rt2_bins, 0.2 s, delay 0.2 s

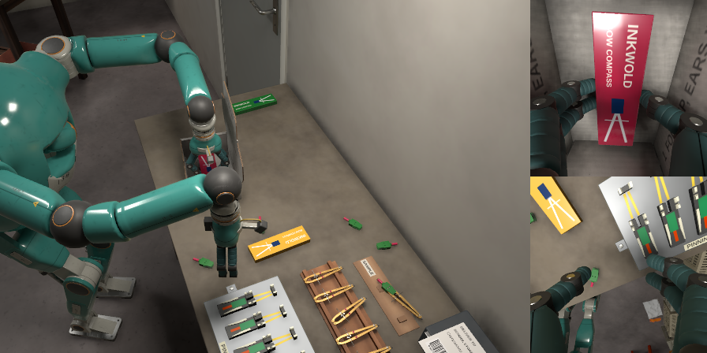R 666 -308 133, 0 0 -100, 6 -100 0, 63, tips 0 -41 146, 12 40 147, -12 40 147. L 541 54 25, -1 1 -100, -95 -32 0, 45, tips 0 31 145, 12 -31 146, -12 -31 146. Base. Camera 805 -866 986, -7 69 -72, 100 9 -1

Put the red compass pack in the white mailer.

0 128 128 128 128 128 128 126 128 128 128 128 128 128 128 128 128 128 128 128 128 128 128 195 128 131 129 128 126 129 128 126 129 128 128 128
